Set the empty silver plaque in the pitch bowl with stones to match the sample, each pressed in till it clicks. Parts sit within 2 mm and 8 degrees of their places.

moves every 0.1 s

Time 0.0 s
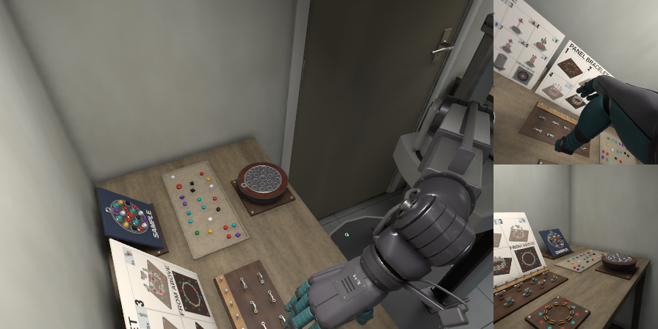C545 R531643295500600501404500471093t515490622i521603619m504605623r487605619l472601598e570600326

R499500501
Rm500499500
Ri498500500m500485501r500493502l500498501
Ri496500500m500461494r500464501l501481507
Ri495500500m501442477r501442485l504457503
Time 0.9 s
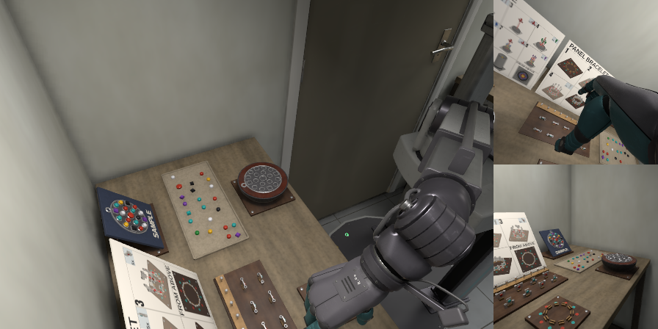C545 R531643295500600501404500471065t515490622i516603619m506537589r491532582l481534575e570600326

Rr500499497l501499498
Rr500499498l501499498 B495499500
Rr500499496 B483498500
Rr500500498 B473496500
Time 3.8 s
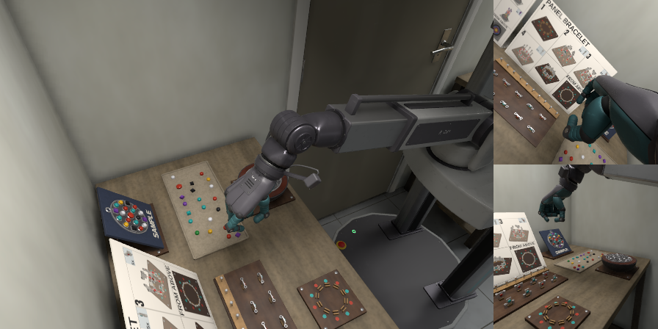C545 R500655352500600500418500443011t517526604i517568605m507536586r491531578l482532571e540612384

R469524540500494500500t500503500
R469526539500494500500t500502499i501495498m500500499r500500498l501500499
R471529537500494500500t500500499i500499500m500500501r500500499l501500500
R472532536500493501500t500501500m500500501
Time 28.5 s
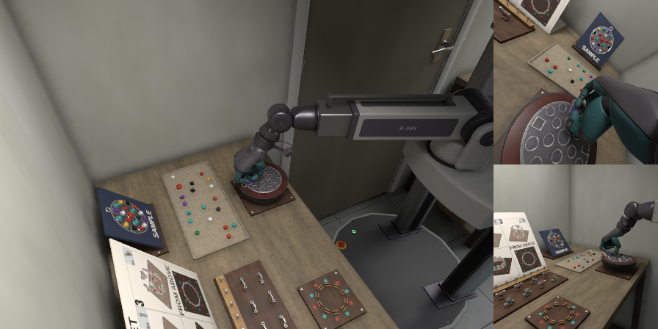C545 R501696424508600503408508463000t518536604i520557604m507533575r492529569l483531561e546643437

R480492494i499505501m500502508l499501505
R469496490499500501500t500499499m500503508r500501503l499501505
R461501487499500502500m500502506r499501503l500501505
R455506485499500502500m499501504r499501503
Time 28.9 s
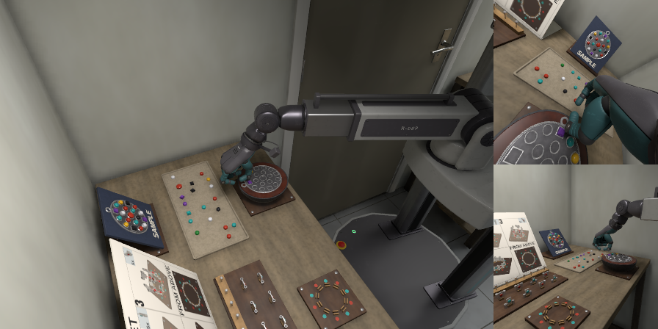C545 R491693420507600503408508463001t518533604i519563605m507535583r492530573l482532565e535642434

R453511485499500503500m499501503r500501503l500501502
R455517486499500503500r500501503l500501502
R460522487499500503500r500500502l500501502
R470524490499501503500r500500502l500500503
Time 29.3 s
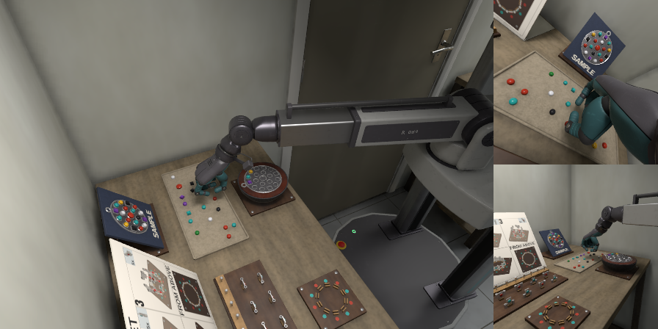C545 R470700413504600502407504462001t518533604i519563605m506536586r491532577l482533568e518648429

R480524494499501503500
R490520497499500503500l500500501
R496514499l500500501
R499507500
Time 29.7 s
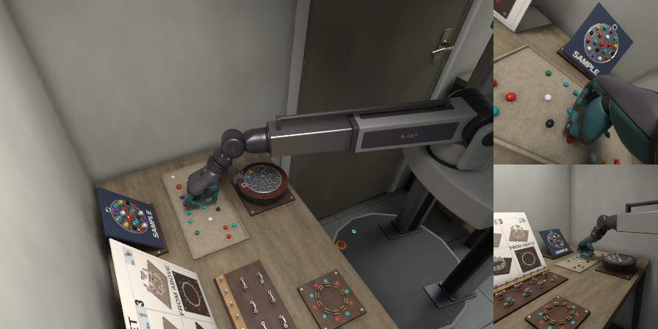C545 R465709411501600500407501463001t518533604i519563605m506536586r491531578l482532570e514656427

hold
hold
R501506498t500501500i500498499
R501511497t499505500i500495498
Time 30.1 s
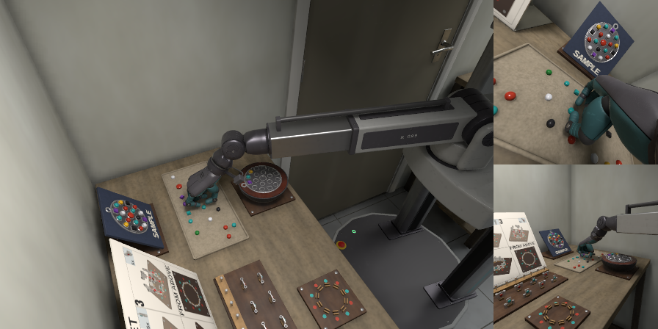C545 R465709411500600500407501463001t518533604i519563605m506536586r491531578l481532570e514657427

R501508498
R500503500t500504500i501495499
Rt501500500i500500501
Rt501499499i500498499m500500499r500499498l501500499
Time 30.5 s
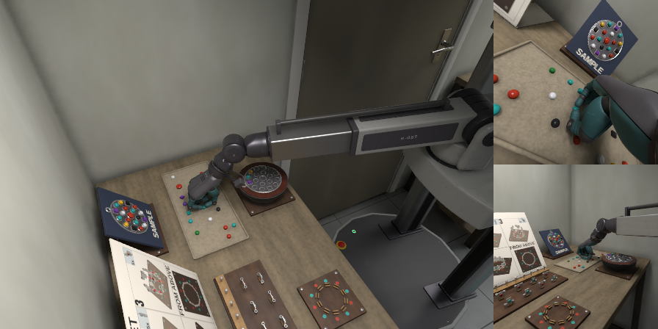C545 R465712410500600500407501463000t517537604i519559604m506536586r491531578l481532571e514659427

Rt500500498i500497498m501498496r500499496l501499496
Rt500502499l502499496
Rm500498496r500499496l501499496
Rm500499496r500499496l501500497
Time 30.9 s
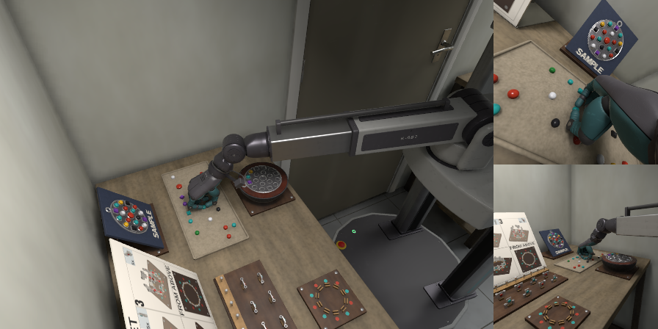C545 R465712411501600500407501463000t518536604i519558603m507534583r492530575l483531566e514659427

R500500500t500502499r500499496
R500499500m500500497
R500495500
R501489500
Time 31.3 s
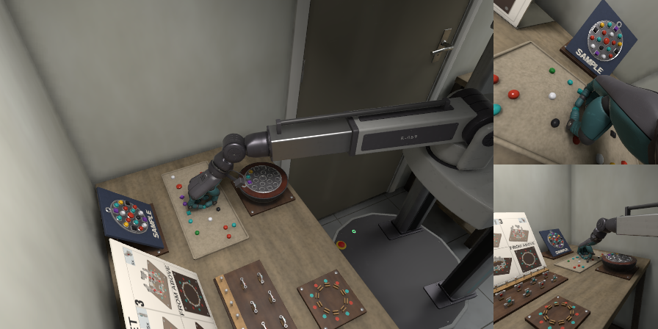C545 R465711410500600500407501463000t518537604i519558603m507534579r492530572l483531564e514658427

R506482501500501499500
R513477503500502499500
R524474506500502499500
R535475508501502498500
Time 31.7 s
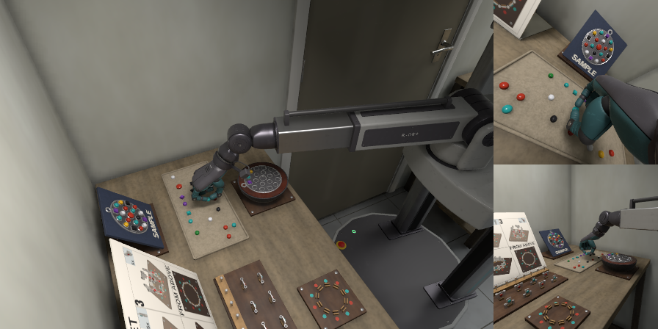C545 R469703411501600500407501464000t518537604i519558603m507534579r492530572l483531564e520650427

R543479509501503498500
R546485509
R547489509500502498500
R545494509500502498500t500502498r500500497l501500500
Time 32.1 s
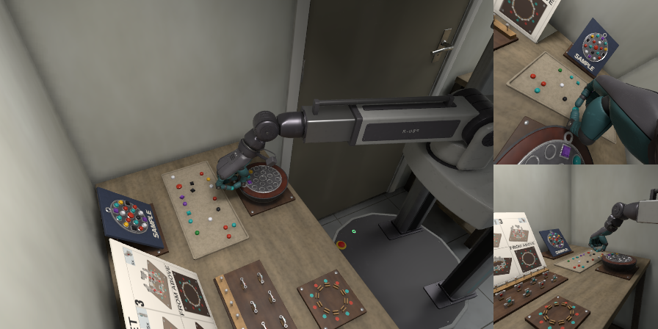C545 R490694416503600501405503468000t518537604i519558603m507534579r492530572l483531564e539643430

R539499509500502498500t500503498m500499499l501500499
R530502507501502498500i500497499m500499498r500500497
R519505505501502498500m500499498r500500497l501500499
R511506502
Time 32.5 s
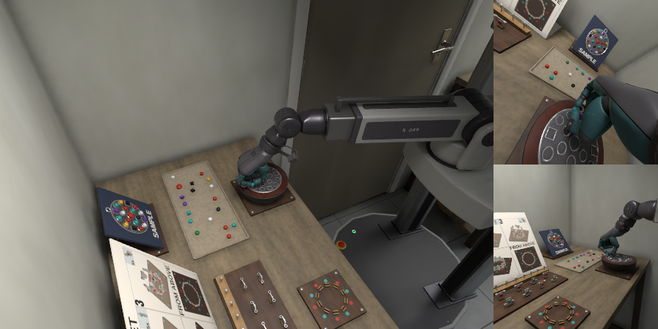C545 R504695419505600502404505471000t518537604i519558604m507533577r492530570l483531562e552643432

R504504501i500498499l500500501
Rm500500501r499500499
hold
Rl501500502
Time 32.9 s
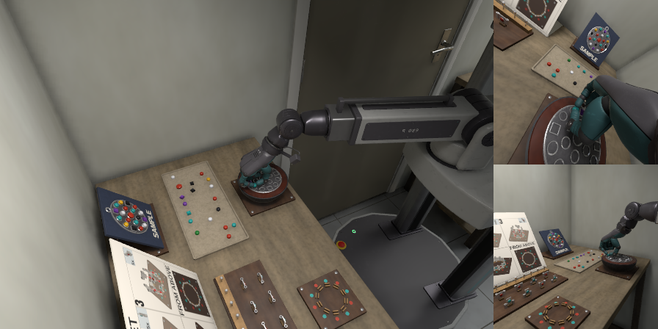C545 R505696419505600502404506471000t518537604i519558604m507533577r492529570l482531562e553644432

R500501500
R500503500
R499505500
R499506500
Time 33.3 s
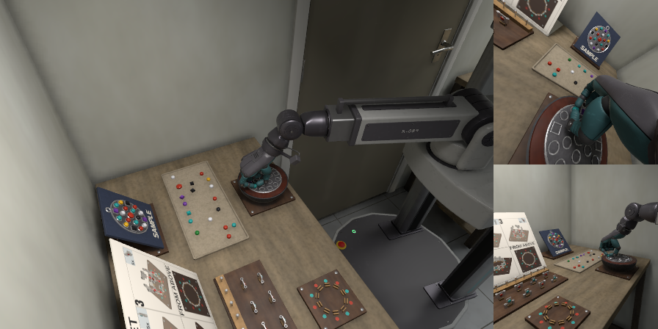C545 R505697419505600502404506471000t518537604i519558604m507533578r492530570l483531563e553645432

R499507500
R499509500
R499512500
R499512500
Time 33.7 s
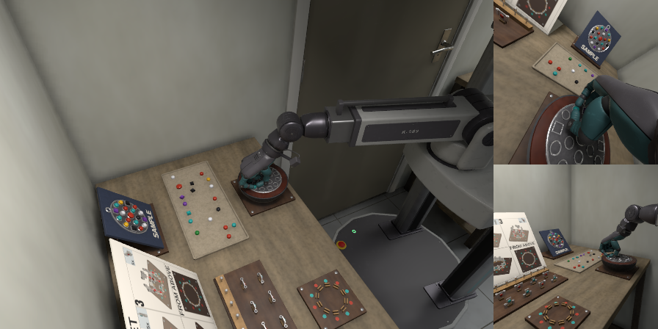C545 R505698419505600502404505471000t517537603i519558602m507533578r492530570l483531563e553646432

R499510500
R499503500t500502500i500496500r500500499
R499497500l501500500
R499496500m500500499r500500498
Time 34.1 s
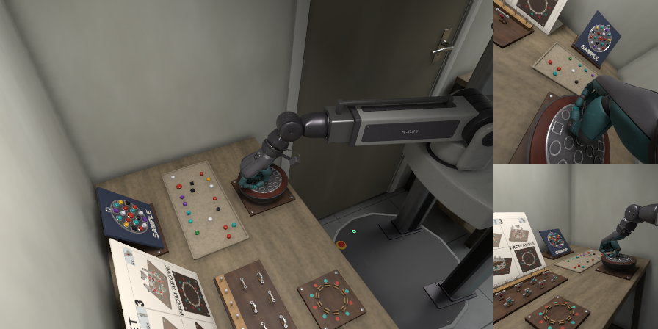C545 R505698419505600502404506471000t517537604i519558603m507533578r492530570l483531563e553646432

Rt501503498i501496499r500500497
Rm500500498l501500499
hold
Rt500503498i500497498
Rt500501499i500499499m500500501r499500500l500500501
